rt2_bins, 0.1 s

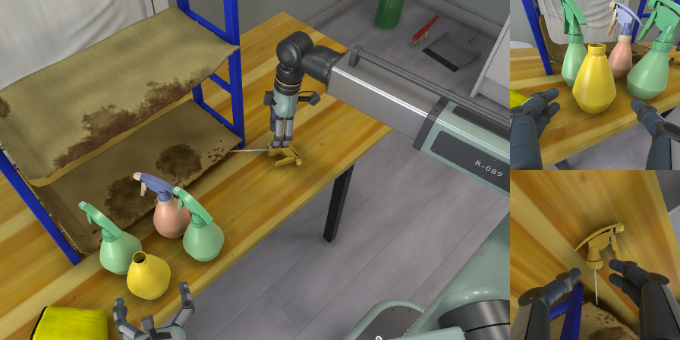R 654 -42 71, 6 14 -99, -83 55 3, 40, tips 0 -29 146, 12 28 147, -12 28 147. L 522 421 57, 86 -38 -34, -40 -91 0, 104, tips 0 61 145, 12 -60 147, -12 -60 147. Camera 140 487 874, 46 -41 -79, -68 -73 -2

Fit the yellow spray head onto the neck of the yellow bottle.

0 129 129 122 128 128 128 173 128 128 128 128 128 128 128 128 128 135 124 125 128 128 128 45 128 128 128 128 128 128 128 128 128
